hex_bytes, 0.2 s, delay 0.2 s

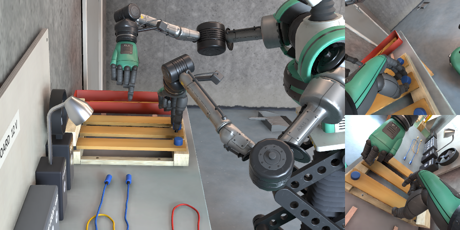R -93 535 1432, 0 100 1, 5 1 -100, 40, tips 15 9 124, 15 85 126, 6 43 74, -10 40 66, -22 39 60. L 42 591 1348, -1 100 2, 4 2 -100, 14, tips 15 -33 124, 23 -63 125, 7 -61 125, -10 -43 56, -22 -42 51. Base. Camera 1464, 2 39 92, 100 -5 0

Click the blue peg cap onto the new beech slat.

8008008008008008009508008008008008008008008008008008008008008008008027FF80C800800800FE7800800800800800800800800800800800800800800800800800800
